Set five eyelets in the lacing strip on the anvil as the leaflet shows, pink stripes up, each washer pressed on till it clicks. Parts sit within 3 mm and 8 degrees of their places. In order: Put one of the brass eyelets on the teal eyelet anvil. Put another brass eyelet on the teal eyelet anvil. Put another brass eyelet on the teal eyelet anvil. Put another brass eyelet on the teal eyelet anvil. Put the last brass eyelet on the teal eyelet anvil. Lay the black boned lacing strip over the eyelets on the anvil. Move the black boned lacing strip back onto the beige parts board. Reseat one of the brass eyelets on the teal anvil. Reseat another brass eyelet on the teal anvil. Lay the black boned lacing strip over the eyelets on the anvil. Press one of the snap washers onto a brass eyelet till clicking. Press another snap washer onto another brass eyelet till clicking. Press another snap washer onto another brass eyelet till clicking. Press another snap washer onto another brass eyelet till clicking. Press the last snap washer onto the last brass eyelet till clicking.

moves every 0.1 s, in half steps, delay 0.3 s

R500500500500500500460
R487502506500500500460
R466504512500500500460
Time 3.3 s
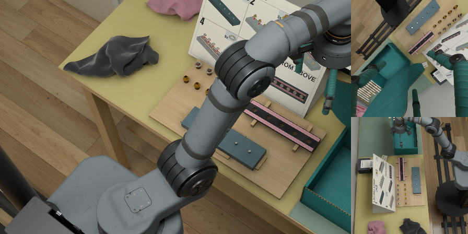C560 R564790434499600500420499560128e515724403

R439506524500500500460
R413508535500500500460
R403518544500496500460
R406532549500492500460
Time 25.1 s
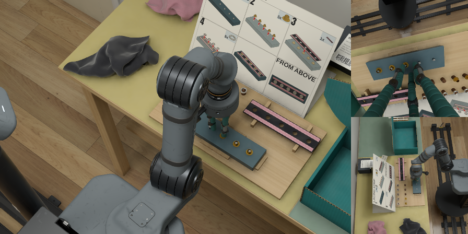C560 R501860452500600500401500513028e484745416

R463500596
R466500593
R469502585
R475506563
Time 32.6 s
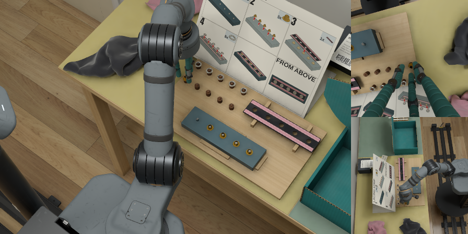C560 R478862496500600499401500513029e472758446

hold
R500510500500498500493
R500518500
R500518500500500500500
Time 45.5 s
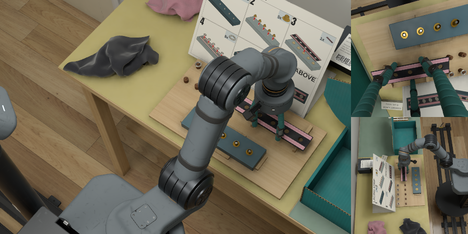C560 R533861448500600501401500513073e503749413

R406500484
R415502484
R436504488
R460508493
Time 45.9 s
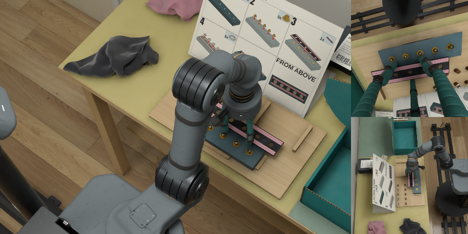C560 R510861444501600501401501513073e490745409

R481508497
hold
R500502500
hold
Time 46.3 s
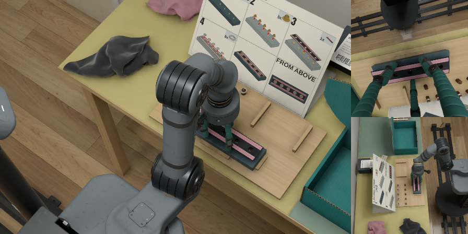C560 R503862443500600500401500513073e485743408

hold
hold
hold
R500500500500498500500
R498500501
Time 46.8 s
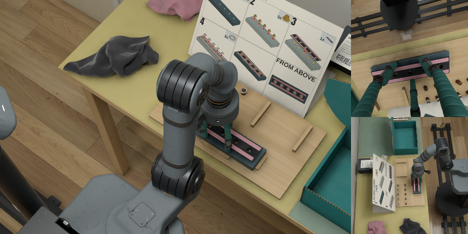C560 R503862443500600500401500513073e485744408

R498504501500498500500
R500506500
R500510500
R500514500
R500512500
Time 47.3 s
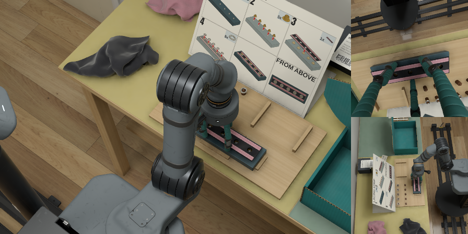C560 R502863443500600500401500512073e485744409

R500506500
hold
hold
R500502500500500500511
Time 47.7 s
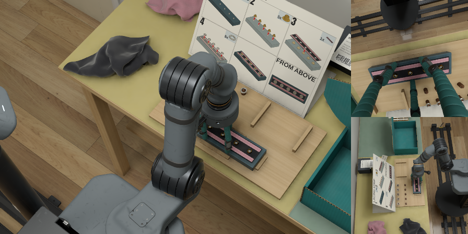C560 R503865443500600500401500512073e486744410

hold
hold
hold
hold
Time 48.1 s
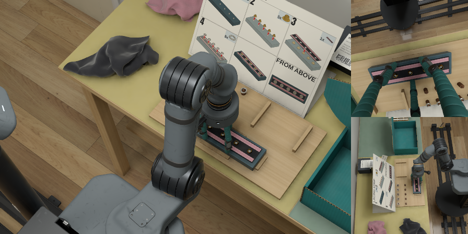C560 R503865443500600500401500512076e486744411

hold
R501492502
R503476507
R515470529
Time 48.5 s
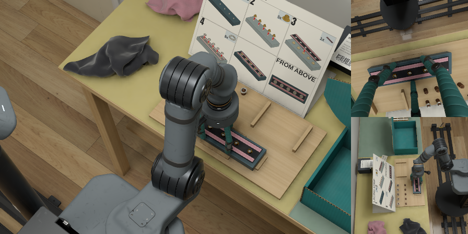C560 R502865443500600500401500512083e486744411

R530480559
R545494589501500497490
R546502598499500498460
R545500598502500499460
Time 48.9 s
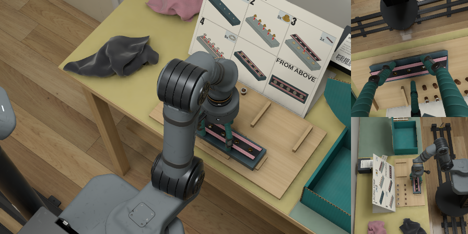C560 R505860449500600500401500512084e487745412

R544498597502500499460
R543500590502500499461
R539504581
R528510560
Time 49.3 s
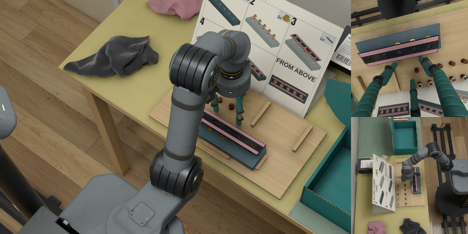C560 R515860470499600499401499512061e493752427

R517518534
R508518514503500497500
R502510504
hold
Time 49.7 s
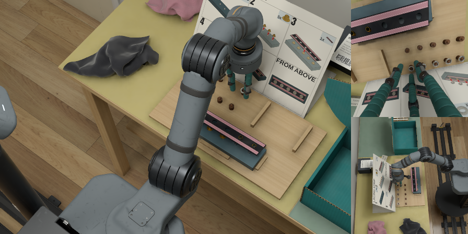C560 R521862483499600499401499513030e498760437

R500500500
hold
hold
R500500500
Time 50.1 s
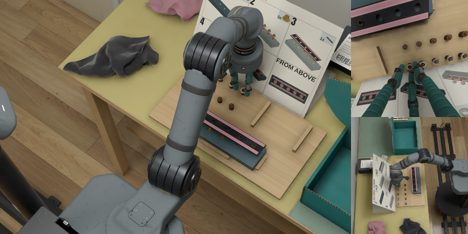C560 R521864483500600500401500513030e497760438

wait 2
R500506500500500500496
R500512500
R500514500
R500512500
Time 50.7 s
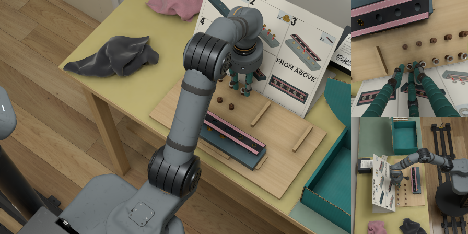C560 R521864483500600500401500513030e497760438

hold
R500502500
hold
R500500500500500500484
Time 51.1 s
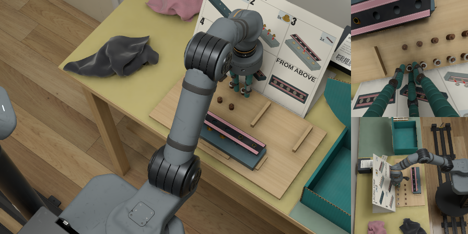C560 R521867483500600500401500513026e498761439

hold
hold
hold
hold
hold
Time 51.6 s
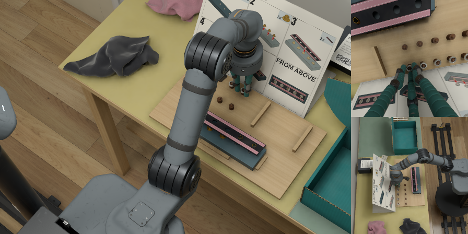C560 R521867483500600500401500513020e498761439

hold
hold
hold
hold
